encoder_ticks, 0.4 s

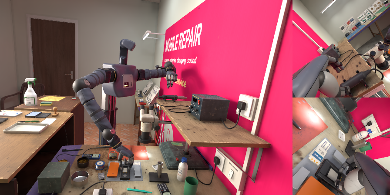R joints 80 63 -131 82 15 2 51, 522 -417 32, 18 -19 -96, 74 67 1, 12, tips 14 27 124, 15 64 125, 7 43 74, -10 40 66, -21 39 59. L joints 103 52 -82 122 80 -50 31, 486 62 470, 23 -25 -94, -63 70 -34, 46, tips 15 -16 124, 24 -77 126, 6 -77 125, -10 -40 66, -21 -39 59. Torso joints 762. Base. Camera 1062 -1046 630, -56 80 -21, 80 59 9
2955,2762,554,2980,2216,2074,2630,12,14,27,124,15,64,125,7,43,74,-10,40,66,-21,39,59,3222,2645,1111,3442,2962,1483,2406,46,15,-16,124,24,-77,126,6,-77,125,-10,-40,66,-21,-39,59,762,0,0,2048

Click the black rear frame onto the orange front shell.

3014,2783,507,3035,2210,2051,2630,25,15,14,124,15,80,125,7,44,74,-10,40,66,-21,39,59,3224,2649,1113,3446,2964,1482,2406,46,15,-16,124,24,-77,126,6,-77,125,-10,-40,66,-22,-39,59,762,0,0,2048
